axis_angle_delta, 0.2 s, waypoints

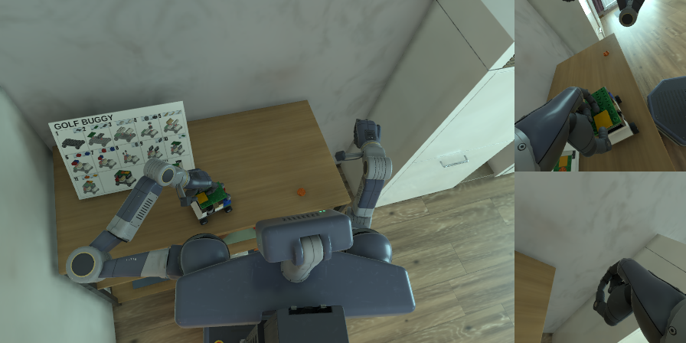R 520 -297 241, 49 -10 -87, 86 -9 50, 0, tips 17 40 106, 19 51 107, 7 44 67, -10 42 60, -22 40 55. L 348 229 122, -12 0 -99, -46 89 6, 18, tips 17 -24 107, 18 -70 108, 6 -44 67, -10 -41 60, -22 -41 54. Base. Camera -162 173 1268, 46 -11 -88, -6 -99 9

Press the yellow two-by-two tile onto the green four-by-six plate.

right position: 0.0 0.0 0.0; rotation: 0.99 0.13 0.00 0.1; thumb: 0.1 0.1 -0.1; index: 0.0 -0.2 -0.1; middle: 0.0 0.0 0.0; ring: 0.0 0.0 0.0; little: 0.1 0.0 0.0
left position: 0.0 0.0 0.3; gripper: 1.9; thumb: 0.0 -0.1 0.0; index: -0.1 0.0 0.0; middle: 0.0 0.0 0.6; ring: 0.0 0.0 0.4; little: 0.0 0.1 0.3
base: 0.0 0.0 0.0
